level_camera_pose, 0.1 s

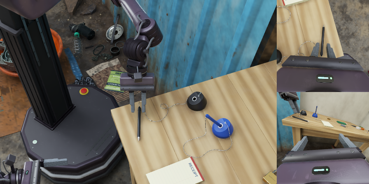R -294 1184 600, 99 7 12, 14 -34 -93, 110. L -61 1170 835, -2 87 -50, -100 0 3, 25. Camera 1223, -4 79 61, 100 5 0
R426796400599507512514466407110 L485792459498587450400500503025

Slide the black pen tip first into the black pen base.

L485797457499587450400500502025
